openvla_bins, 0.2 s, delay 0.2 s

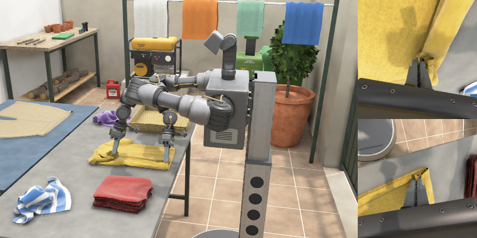R -63 202 1891, -9 98 -17, -14 -18 -97, 2. L -328 163 1949, -25 95 19, -14 16 -98, 3. Base. Camera 923, 1 -93 -37

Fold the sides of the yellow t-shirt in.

128 128 128 128 128 128 0 128 129 129 128 127 129 0 128 128 128
